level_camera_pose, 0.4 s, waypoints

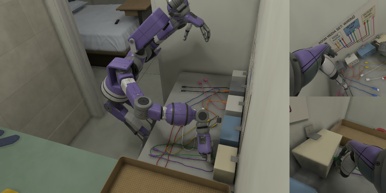R 197 974 671, 31 94 -12, -37 0 -93, 0, tips 17 40 105, 18 61 107, 6 45 62, -10 44 56. L 193 533 1106, 0 100 0, -92 0 38, 96, tips 15 12 123, 21 -106 124, 4 -106 125, -13 -107 122. Base. Camera 1015, -9 62 78, 99 15 0
R549744418531594488463500407000t500500500i500500500m500500500r500500500 L548633527500600500408500538096t500500500i500500500m500500500r500500500 B500500500

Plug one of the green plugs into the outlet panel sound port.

R549743418531594488463500407004t500493500i499505500m500500501
